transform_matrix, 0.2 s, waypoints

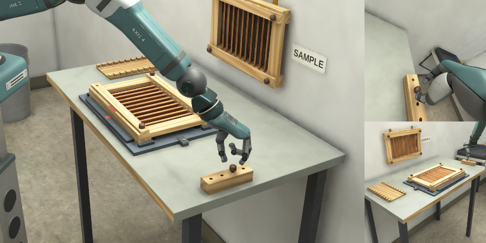R 43 -710 63, 0 0 -100, -4 -100 0, 17, tips 15 25 124, 15 70 125, 7 43 75. Base. Camera -1109 -831 763, 87 19 -46, 23 -97 1
matrix: 0.999 -0.043 -0.002 0.043 -0.043 -0.999 0.001 -0.710 -0.002 -0.001 -1.000 0.063; gripper: 0.017; thumb: 0.015 0.025 0.124; index: 0.015 0.070 0.125; middle: 0.007 0.043 0.075
base: 0.000 0.000 0.000

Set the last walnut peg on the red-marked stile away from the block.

matrix: 0.999 -0.045 -0.004 0.045 -0.045 -0.999 0.001 -0.712 -0.004 -0.001 -1.000 0.047; gripper: 0.016; thumb: 0.015 0.025 0.125
